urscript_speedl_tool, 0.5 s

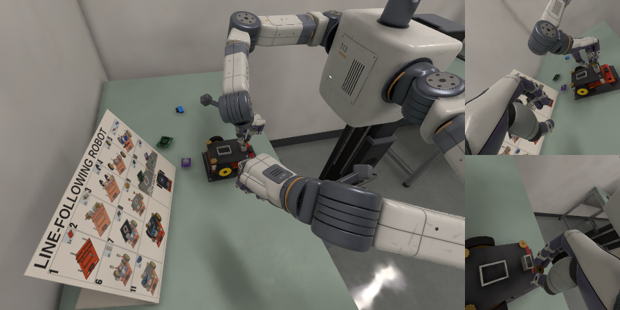R 61 523 557, 0 100 0, 49 0 87, 11, tips 15 31 124, 23 55 125, 7 59 125, -10 43 56, -22 42 51. L 63 400 282, -21 94 27, 56 34 -75, 26, tips 15 -26 125, 24 -67 125, 7 -67 126, -10 -40 66, -21 -39 60. Base. Camera 657, 3 73 68, 100 -4 0

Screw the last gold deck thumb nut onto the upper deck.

speedl(in_tool([-0.032, -0.013, 0.052, 0.01, -0.01, -0.11]), a=5) # right
rq_move(255) # right
set_thumb([0.000, -0.003, 0.001]) # right
set_index([0.002, 0.004, 0.000]) # right
set_middle([-0.001, 0.003, 0.001]) # right
set_ring([0.000, 0.000, 0.000]) # right
set_little([0.000, 0.000, 0.000]) # right
speedl(in_tool([0.000, 0.000, 0.000, 0.00, 0.00, 0.00]), a=5) # left
rq_move(187) # left
set_thumb([0.000, 0.000, 0.000]) # left
set_index([0.000, 0.000, 0.000]) # left
set_middle([0.000, 0.000, 0.000]) # left
set_ring([0.000, 0.000, 0.000]) # left
set_little([0.000, 0.000, 0.000]) # left
set_base([0.000, 0.000, 0.000])
